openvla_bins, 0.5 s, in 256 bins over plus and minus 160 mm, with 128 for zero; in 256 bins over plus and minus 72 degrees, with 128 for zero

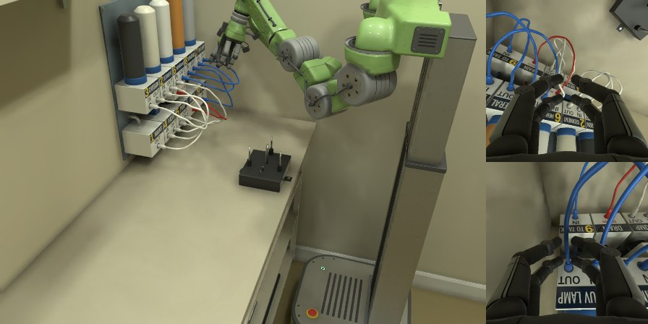R -110 -409 1819, -49 65 59, -30 51 -81, 13, tips 18 -15 146, 18 14 146, -18 14 146, -18 -14 147. L -67 -355 1581, -35 83 44, 22 52 -82, 11, tips 18 13 147, 18 -14 147, -18 -14 147, -18 14 147. Base. Camera 1691, 1 -84 -54

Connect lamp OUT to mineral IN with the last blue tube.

154 113 99 128 128 128 22 128 128 128 128 128 128 128 128 128 128 128 128 131 182 104 128 138 139 22 128 128 128 128 128 128 128 128 128 128 128 128 128 128 128
